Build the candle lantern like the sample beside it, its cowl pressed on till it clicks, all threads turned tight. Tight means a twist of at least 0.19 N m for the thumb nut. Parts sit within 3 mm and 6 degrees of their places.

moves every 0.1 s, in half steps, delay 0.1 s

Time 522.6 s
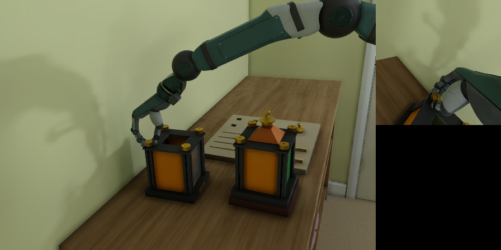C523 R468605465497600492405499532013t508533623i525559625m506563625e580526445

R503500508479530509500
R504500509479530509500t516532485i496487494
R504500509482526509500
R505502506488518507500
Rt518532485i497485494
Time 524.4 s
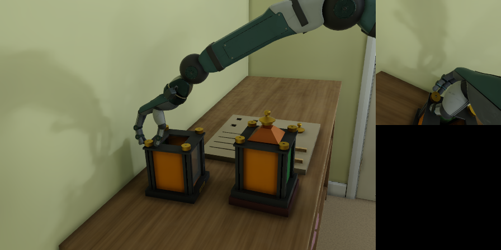C523 R468605466484596477417500555034t512523624i524570625m506574625e582522446

R500498500508490497500
R499498498514480492500
R498498497520474490500
R498498497520472490500
R498498497521470491500
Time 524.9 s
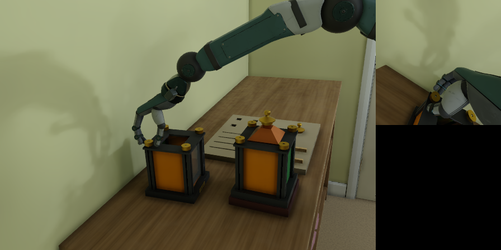C523 R468605466493599486409499542033t515523625i524571625m506571625e581525445

R498498497521470491500
R499500496521470494500
R499500496521470494500
R499500496522470496500
R499500496522470499500
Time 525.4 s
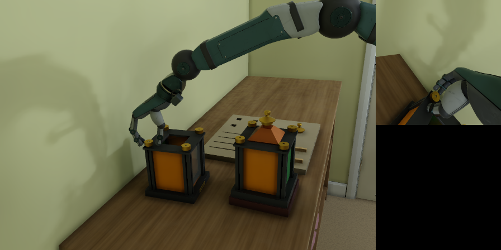C523 R468605466500600504401500516033t515523625i524571625m506571625e580527444

R500500497522472499500
R502498496522472499500
R502502496523472500500
R502502496521474501500
R500502497513484500500
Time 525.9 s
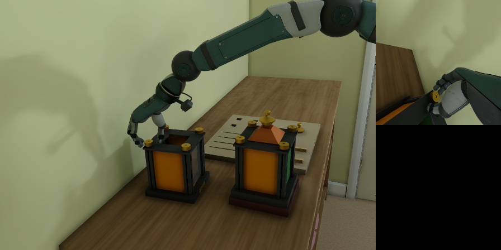C523 R468605465497597524401500489033t515523625i524571625m506571625e580525443

hold
hold
Rt501506500i500496500m500495500
hold
Rt500506500i500496500m500495500
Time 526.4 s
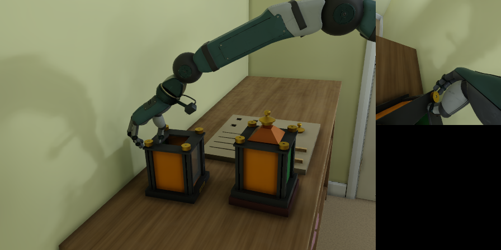C523 R468605465496596527401500485026t515527625i524568625m506567625e580525443

Rt500505500i500496500m500495500
Rt500505500i500496500m500495500
Rt500505500i500501500m500500499
Rt500507498i499497499m500496498
Rt502520493i498490497m500490496
Rt504531486i498483495m499483493
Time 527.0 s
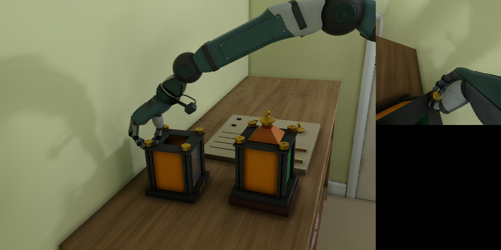C523 R468605465496596527401500485019t515532625i524567625m506565625e580525443

Rt504533484i497481494m499482492
R500500500498502501500t504534484m499482492
R498500501492510499500
R498500504483520498500
R498500504479526499500i498485495
